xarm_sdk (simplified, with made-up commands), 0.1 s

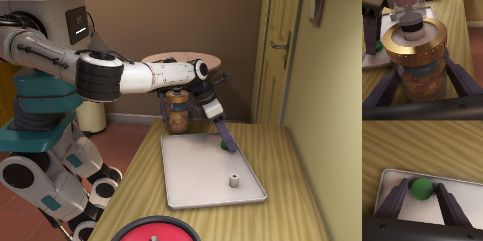R 613 -184 23, 44 5 -90, 12 -99 0, 55. L 456 -55 49, 8 -88 -47, -100 -9 0, 83. Camera 451 -967 481, 2 90 -44, 100 -2 -1
right.set_servo_cartesian([613.2, -184.1, 23.2, -179.9, -26.0, 6.7])
right.set_gripper_position(368)
left.set_servo_cartesian([455.8, -55.1, 48.5, 179.9, -62.2, -84.7])
left.set_gripper_position(553)

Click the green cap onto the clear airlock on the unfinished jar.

right.set_servo_cartesian([613.2, -184.0, 23.2, -179.9, -26.0, 6.8])
right.set_gripper_position(73)
left.set_servo_cartesian([455.7, -55.3, 48.7, 180.0, -62.2, -84.9])
left.set_gripper_position(543)
